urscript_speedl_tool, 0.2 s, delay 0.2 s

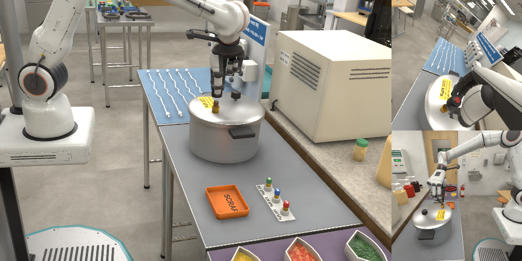R 97 472 1224, 1 100 0, 7 0 100, 26, tips 21 41 176, 34 89 178, 9 88 178, -14 61 79, -31 59 72. Base. Camera 735, 2 46 89, 100 -5 0

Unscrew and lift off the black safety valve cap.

speedl(in_tool([0.028, 0.182, 0.007, 0.00, 0.00, 0.00]), a=5)
rq_move(234)
set_thumb([0.000, 0.000, 0.000])
set_index([0.000, -0.006, -0.001])
set_middle([0.000, 0.000, 0.000])
set_ring([0.000, 0.000, 0.000])
set_little([0.000, 0.000, 0.000])
set_base([0.000, 0.000, 0.00])
